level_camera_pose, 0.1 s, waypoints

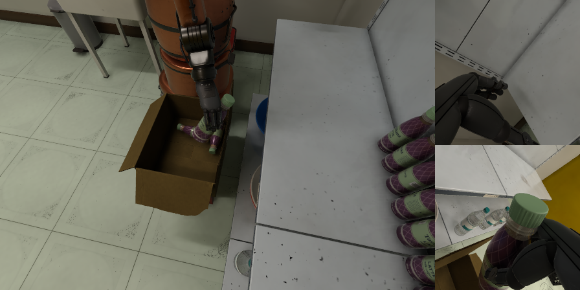R -9 474 351, 1 100 -8, 22 -8 -97, 41, tips 13 13 104, 18 66 105, 3 68 106, -11 65 102. L 288 301 893, 0 100 0, -98 0 20, 81, tips 13 10 103, 18 -89 104, 3 -89 105, -11 -90 102. Camera 1191, 0 87 49, 100 0 0
R498619338501600492522492403041t500500500i500500500m500500500r500500500 L572575473500600500402500520081t500500500i500500500m500500500r500500500

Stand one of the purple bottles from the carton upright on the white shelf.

R503614337505600492519491402027t500528492i499486497m501489497r500499500
